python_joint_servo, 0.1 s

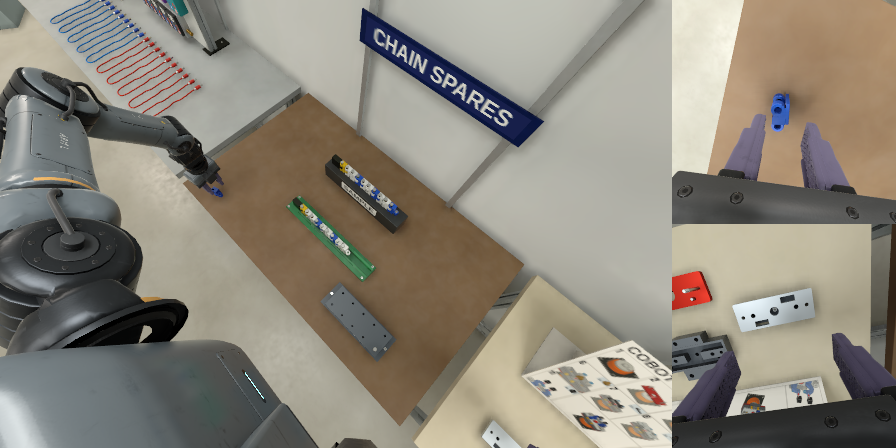R joints -59 123 1 107 -26 2 127, 340 -486 187, 0 0 -100, 0 100 0, 94. L joints 46 81 -111 69 -26 13 8, 209 688 65, 0 0 -100, 98 19 0, 38. Torso joints 674. Base. Head 47 69. Camera 198 41 921, 25 27 -93, 73 -68 0
right.servo_j([-1.025, 2.153, 0.009, 1.863, -0.457, 0.027, 2.217])
right.gripper.move(0.094)
left.servo_j([0.797, 1.412, -1.931, 1.198, -0.455, 0.224, 0.139])
left.gripper.move(0.038)
torso.move(0.674)
base.move(0.000, 0.000, 0.000)
head.move(0.818, 1.199)

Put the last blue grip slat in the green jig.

left.servo_j([0.770, 1.405, -1.924, 1.180, -0.436, 0.236, 0.214])
